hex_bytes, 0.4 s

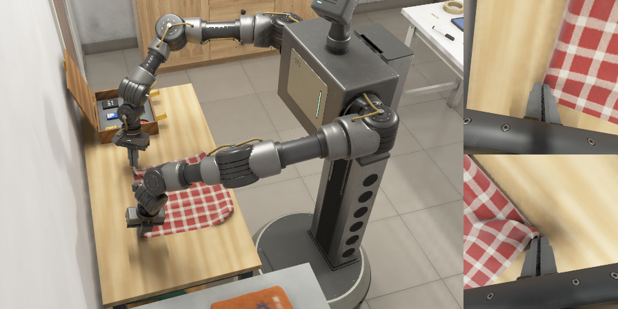R -344 1286 1243, -6 97 -22, -96 0 26, 3. L -280 1288 943, -28 95 12, 93 23 28, 2. Base. Camera 2111, 0 71 71, 100 -1 0

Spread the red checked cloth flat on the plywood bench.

8688BF841800800800F387F6741855807807804FF9800800800
